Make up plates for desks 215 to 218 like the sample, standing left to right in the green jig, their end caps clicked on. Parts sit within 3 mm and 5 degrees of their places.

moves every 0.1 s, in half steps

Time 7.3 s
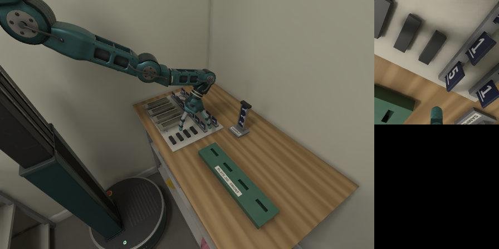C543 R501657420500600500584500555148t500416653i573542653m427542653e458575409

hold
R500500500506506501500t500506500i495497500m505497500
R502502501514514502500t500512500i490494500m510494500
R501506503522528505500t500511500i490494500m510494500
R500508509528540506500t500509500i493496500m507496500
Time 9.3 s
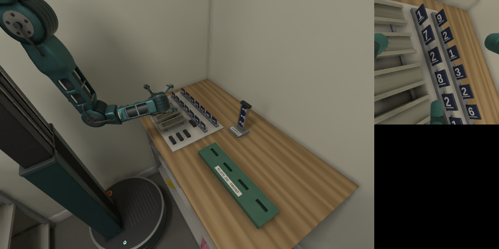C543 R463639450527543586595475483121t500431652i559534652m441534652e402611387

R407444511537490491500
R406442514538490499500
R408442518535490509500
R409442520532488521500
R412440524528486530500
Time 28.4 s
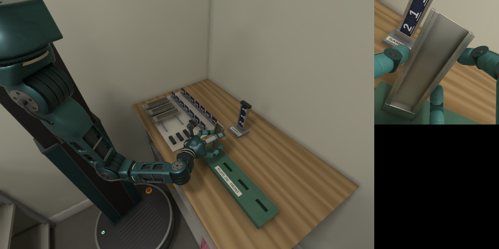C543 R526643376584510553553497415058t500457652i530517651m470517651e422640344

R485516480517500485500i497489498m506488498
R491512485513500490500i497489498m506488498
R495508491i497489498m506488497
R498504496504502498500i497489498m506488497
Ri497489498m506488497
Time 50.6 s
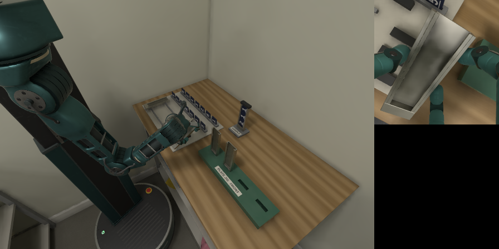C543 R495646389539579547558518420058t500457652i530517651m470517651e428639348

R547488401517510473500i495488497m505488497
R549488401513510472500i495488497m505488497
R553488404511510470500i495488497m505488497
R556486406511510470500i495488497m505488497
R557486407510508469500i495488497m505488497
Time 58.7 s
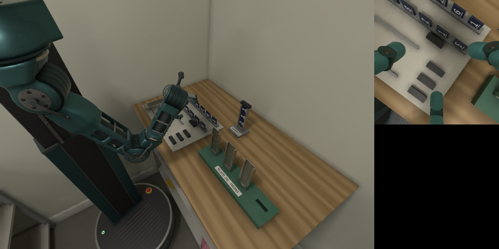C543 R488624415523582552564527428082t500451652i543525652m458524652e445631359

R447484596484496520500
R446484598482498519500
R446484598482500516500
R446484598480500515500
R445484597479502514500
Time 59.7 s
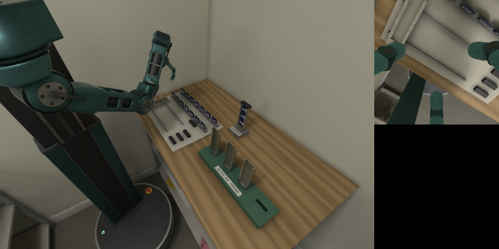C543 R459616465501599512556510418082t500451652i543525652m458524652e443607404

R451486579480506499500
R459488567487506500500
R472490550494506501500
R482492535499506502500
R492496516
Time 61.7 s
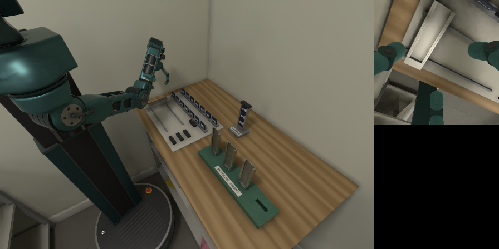C543 R448634482500600500551500414082t500451652i543525652m458524652e436614416

R500538500e502538501
R500540500e500540500
R501542498e500540500
R501536498e502538501
R500538500e502540501
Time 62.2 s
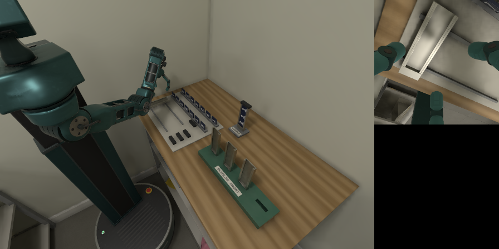C543 R449645481500600500551500414082t500451652i543525652m458524652e436624416

R498540499e500542500
R498542499e500540500
R500534500e500536503
R500522500e502526504
Re502512504
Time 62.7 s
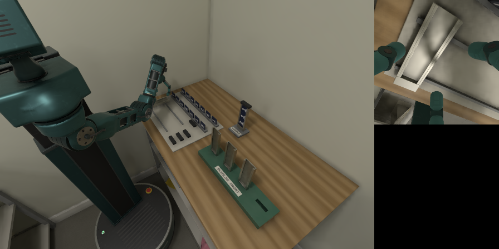C543 R448653481500600500551500414082t500451652i543525652m458524652e436634417

hold
hold
hold
hold
R500518500
R500536500
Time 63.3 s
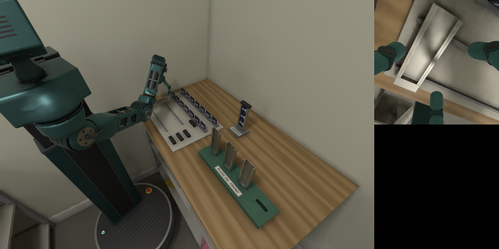C543 R448654481500600500551500414082t500451652i543525652m458524652e436635417

R500546500
R500544500
R500542500
R500536500
R500530500
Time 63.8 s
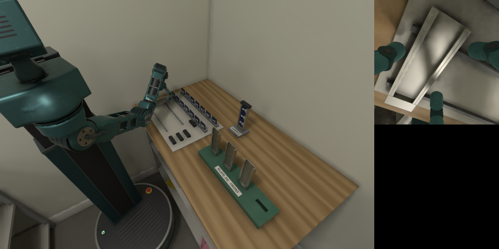C543 R448665482500600500551500414082t500451652i543525652m458524652e435640414

R500522500
hold
hold
hold
Rt500503500i498499500m502499500
Rt500508500i493496500m507496500
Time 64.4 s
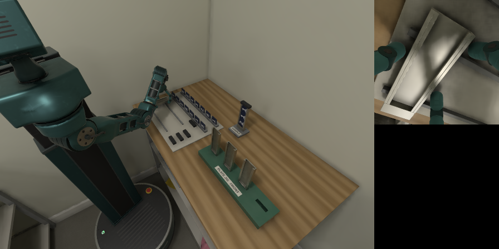C543 R448668482500600500551500414081t500451653i543525652m458524652e434642413

Rt500512500i490494500m510494500
Rt500501500i498499500m502499500
Rt500505499i493496499m506496499
Rt500510497i488493497m511493497
Rt500514496i483490495m516491495
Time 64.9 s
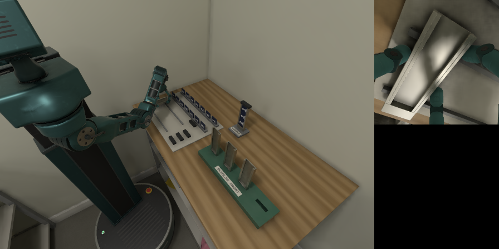C543 R449668482500600500551500414066t500458652i536521652m465520652e434642413

Ri487492496m513493496
Rt500518496i489493497m513492496
R498500499t500518496m511493497
Rt500517496i491494497m511493497
Ri491493497m510492497
Ri491493497m510492497
R500488497i491493497m510491497
R502464494i491492497m510491497
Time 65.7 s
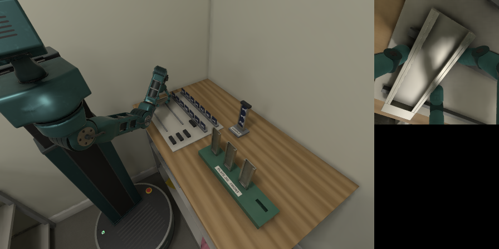C543 R449668482500600500551500414059t500457652i530518651m470518651e434642413

R510442478503500503500i491492497m510491496
R528434453505502509500i492492497m509490496
R545444428507504516500i492492497m509490496
R558462410512506520500i493491498m508490497
R559478401515506523500i493491498m508489497
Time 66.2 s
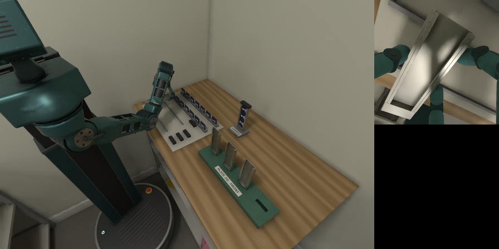C543 R456654468491599507549510413058t500457652i530517651m470517651e444643407

R561484400518508522500i493491497m508489496
R559484399520508519500i493490497m508489496
R558482397521506515500i494490497m508489496
R556480399521504512500i494490497m507488496
R556480399521504509500i494490498m507488497
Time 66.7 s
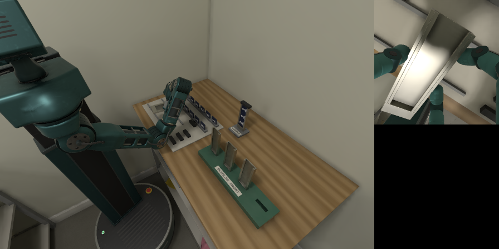C543 R471649443478594527541534415058t500457652i530517651m470517651e457651386

R554480399522506505500i495490498m507488497
R552480398523506500500i495490498m506488497
R550480397522504495500i495490497m506488496
R549484395520504491500i495490497m506488496
R548486397521506484500i495490498m506487497
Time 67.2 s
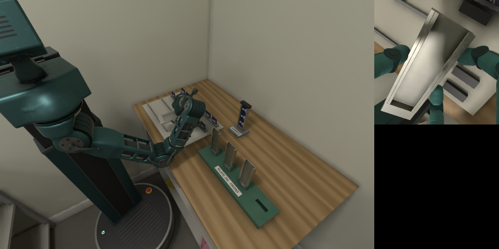C543 R485644416482587546538550422058t500457652i530517651m470517651e465656364

R545488397522508479500i496490498m506487497
R539492398520510475500i496490498m506487497
R537494401517510470500i496489498m506488497
R534498407514512467500i496489498m506488497
R532498410514512467500i496489498m506488497
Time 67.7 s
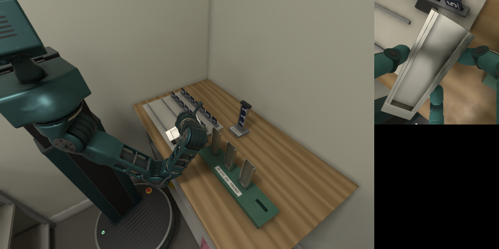C543 R496642390507579561544553427058t500457652i530517651m470517651e463660344

R531498412512512466500i497489498m506488497
R533498411509514466500i497489498m506488497
R537500414506514467500i497489498m506488497
R538498415505516465500i497489498m506488497
R542498416505516465500i497489498m506488497
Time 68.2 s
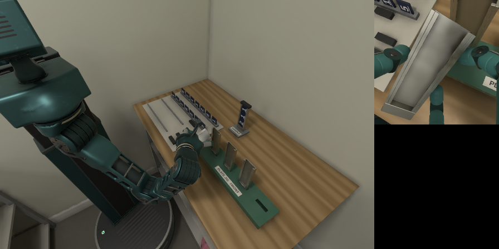C543 R506641367539565565551544426058t500457652i530517651m470517651e455664330

R547496417502516466500i497489498m506488497
R552496414501514464500i497489498m506488497
R555494410501514464500i497489498m506488497
R559494409499514466500i497489498m506488497
R559492409498514465500i497489498m506488497
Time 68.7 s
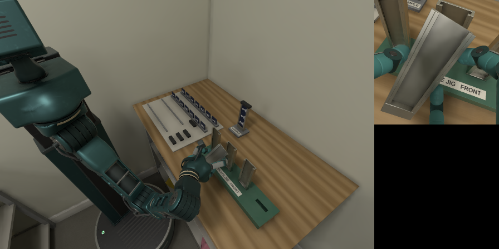C543 R521639344565548559552529420058t500457652i530517651m470517651e452663319

R560492410495512465500i497489498m506488497
R563492410494510469500i497489498m506488497
R568492413493508471500i497489498m506488497
R575492417491508472500i497489498m506488497
R584492434489504476500i497489498m506488497
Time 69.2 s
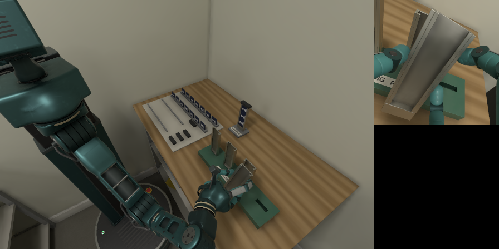C543 R539637320580530552552510415058t500457652i530517651m470517651e456655309

R593494455485500480500i497489498m506488497
R593498480483496486500i497489498m506488497
R586502503484494492500i497489498m506488497
R569504517489496494500i497489498m506488497
R552502519i497489498m506488497
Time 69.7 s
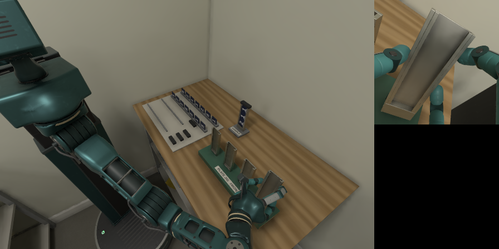C543 R561637315582525552555493417058t500457652i530517651m470517651e469637306

R533500514498502499500i497489498m506488497
Rt500518496i497489498m506488497
R503498503500500500500i497489498m506488497
Ri497489498m506488497
Ri497489498m506488497
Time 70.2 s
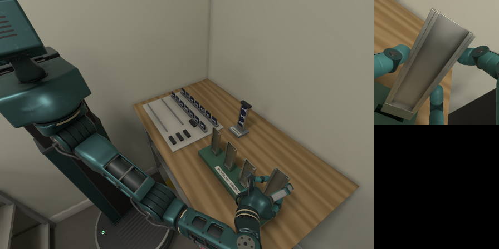C543 R565637317582525552555492417058t500457652i530517651m470517651e472633306

Ri497489498m506488497
R497504500i497489498m506488497
R496510502500502500500i497489498m506488497
R496512502i497489498m506488497
R499512502i497489498m506488497
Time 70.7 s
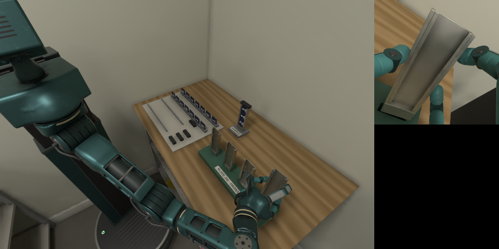C543 R565639317582525551554492416058t500457652i530517651m470517651e471635307

R500510500i497489498m506488497
R500510500i497489498m506488497
R503506503i497489498m506488497
R506504505i497489498m506488497
R504502508501500498500i497489498m506488497
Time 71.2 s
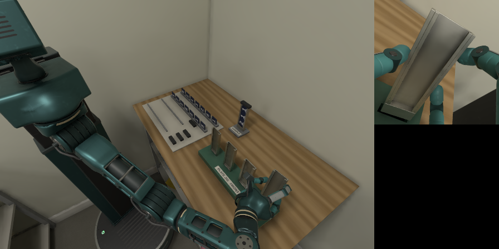C543 R565641318582525551554492416058t500457652i530517651m470517651e471635307

R495502506504500495500i497489498m506488497
R487506497510502490500i497489498m506488497
R481510485518502484500i497489498m506488498
R481516479522502482500i497489498m506488498
R484518479521500484500i497489498m506488497
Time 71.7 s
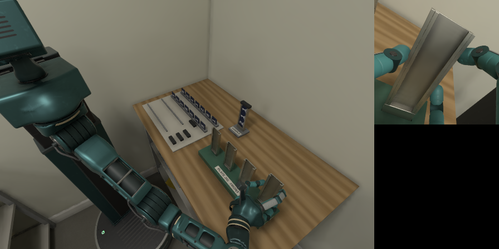C543 R562643315585509552552497415058t500457652i530517651m470517651e467641307

R487516481517500488500i497489498m506488497
R490512487512500492500i497489498m506488497
R493508492507500495500i497489498m506488497
Ri497489498m506488497
Ri497489498m506488497
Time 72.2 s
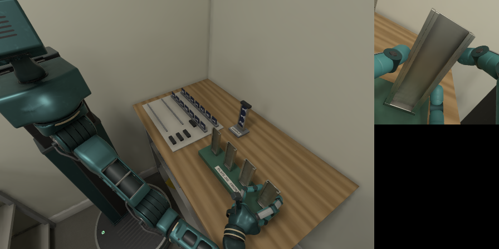C543 R560645313585500552552500415058t500457652i530517651m470517651e466641305

Ri497489498m506488497
Ri497489498m506488497
R500500500t500509498i498495499m503494499
R500502500t500499500i499500500m501500500
Ri501501500m499500500
R497502500t500499500i502501500m498501500
Rt500499500i502501500m498501500
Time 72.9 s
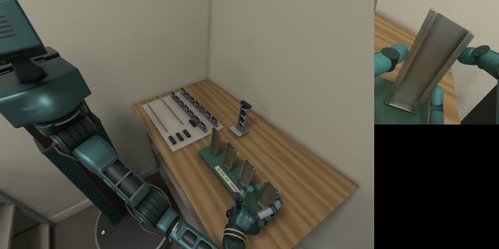C543 R560646313585500552552500415063t500454652i532518651m468518651e466641305

R497500500t500498500i503502500m497502500
R496500499t500492500i511507501m489507501
R491500498t500492500i512507501m485509501
R484500495t500496500m490506501
R476500491t500501500m496502500
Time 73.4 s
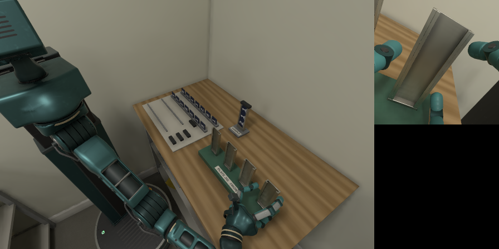C543 R557646312585501552552500415087t500447653i543525652m455526653e464643305

R472500487
R470500483t500501500
R473500483
R476500485
R482500490
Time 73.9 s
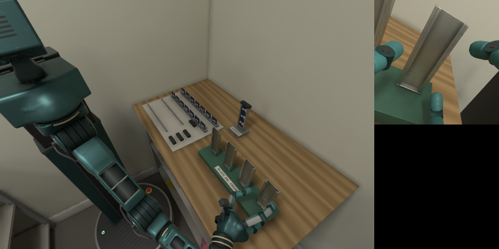C543 R550646308585501552552500415086t500448653i544526652m455526653e459648304

hold
hold
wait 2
R500498500
R500490500e500494500
R500476500e500480500
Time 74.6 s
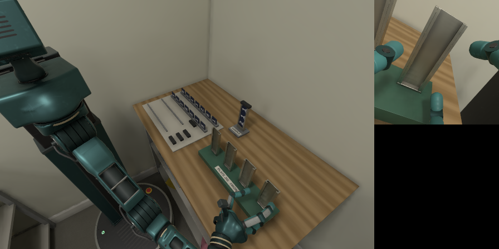C543 R550645308585500552552500415086t500448653i544526652m455526653e459648304

R500460500e500466500
R500450500e500460500
R500454500e500460500
R500458500e499460502
R500462500e499460502
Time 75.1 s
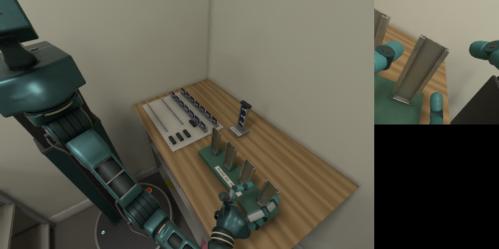C543 R550633308585500552552500415086t500448653i544526652m455526653e459638304

R500460500e499460502
R499462502e499460502
R500458500e499458502
R500460500e500458500
R500466500e500460500
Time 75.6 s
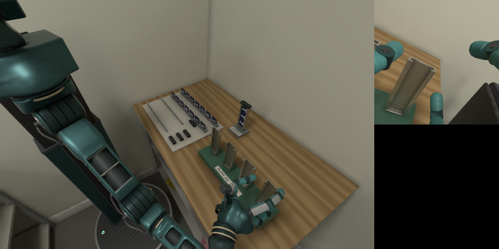C543 R550623308585500552552500415086t500448653i544526652m455526653e459628304

R500482500e499470502
hold
hold
hold
hold
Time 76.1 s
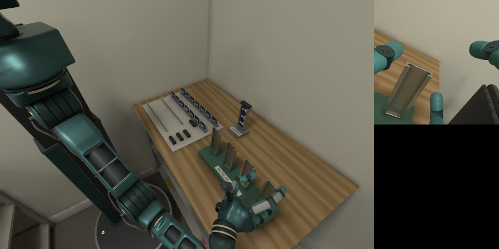C543 R550621308585500552552500415086t500448653i544526652m455526653e459624304

R502496501488500496500t500501500i499499500m501499500
R503496503476498491500t500507500i494497500m506497500
R505496504464498481500t500512500i490494500m510494500
R507498503457498473500t500512500i490494500m510494500
R507500503455496466500t500512500i490494500m511494500
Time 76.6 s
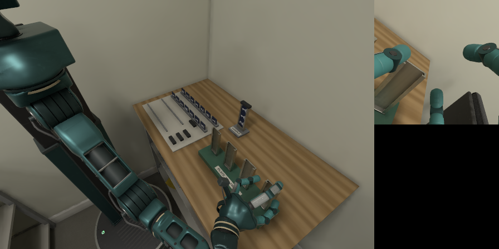C543 R551620309585502553551474418067t500459653i536521653m463521653e460623304

R509498502455494463500t500512500i489494500m511494500
R510498500455490463500t500512500i489494500m511494500
R510496500454486465500t500502500i498499500m502499500
R510496500454482468500t500505498i494496498m507496498
R510496500451478471500t500503500i498499500m503499500
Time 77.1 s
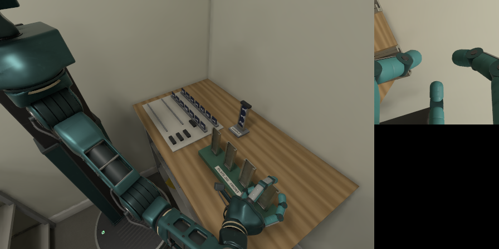C543 R553620309580498560544433440043t500471653i526515653m474515653e463618303

R510496500451476475500t500504500i496498500m504498500
R510496500452474479500t500499500i499500500m501500500
R509494502451472484500t500505498i492495497m508495497
R507492503450470488500t500501500i499499500m501499500
R507492503448470494500t500503500i496498499m504498499
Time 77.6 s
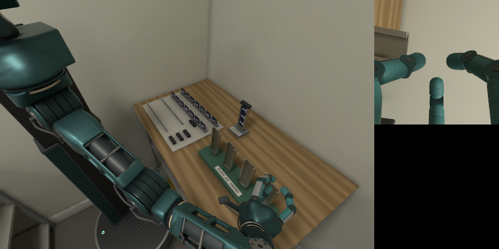C543 R555619310562516577536407491028t500477651i519511651m481511651e472602301

R505492504449470500500t500507498i492495497m508495497
R503490505448470504500t500499501i502501501m498501501
R503490505448472507500
R502488507447474508500
R502490507446476510500
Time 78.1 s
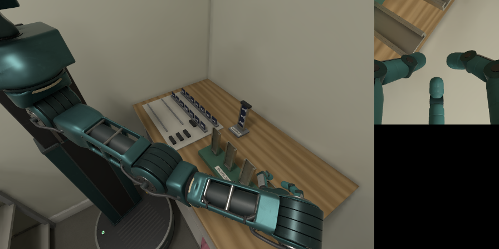C543 R555618311540554574534416543030t500476652i520512652m480512652e481583306

R501490508446476513500
R501490508446478513500
R500490510446480513500
R501490511444480511500
R501490511444480511500
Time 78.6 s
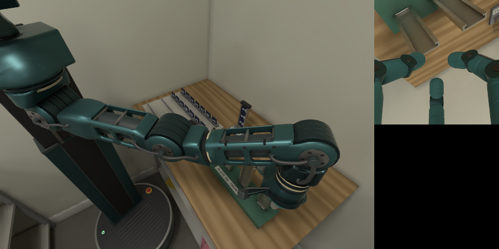C543 R554616312519587545528451583032t500476653i521512652m479512652e488574320

R500492513447482511500
R498494512456484510500
R497496510462484508500
R498496506471486507500
R497498503481490505500
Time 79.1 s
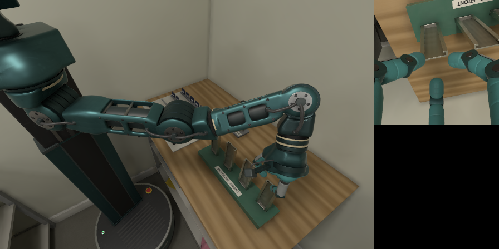C543 R554615314507599511516488598032t500476653i521512652m479512652e491576334

R499498502490494502500
hold
R500500500
hold
hold
B500500504
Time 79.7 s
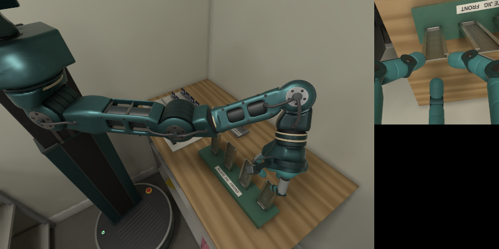C543 R554615314506600507514492599032t500476653i521512652m479512652e491577335

B500500512
B500500521
B500500530
R500500503 B500500538
R500500503 B500500546
